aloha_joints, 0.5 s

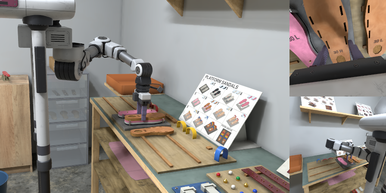R joints -58 102 95 136 85 78 -74, 572 -55 60, 0 0 -100, -4 -100 0, 57. Torso joints 654. Base. Camera 50 -1341 508, 37 90 -25, 93 -37 6
[-1.011, 1.783, 1.662, 2.369, 1.485, 1.355, -1.298, 0.52, 0.654, 0.000, 0.000, 0.000]

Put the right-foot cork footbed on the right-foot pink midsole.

[-1.012, 1.784, 1.662, 2.370, 1.486, 1.354, -1.298, 0.65, 0.654, 0.000, 0.000, 0.000]
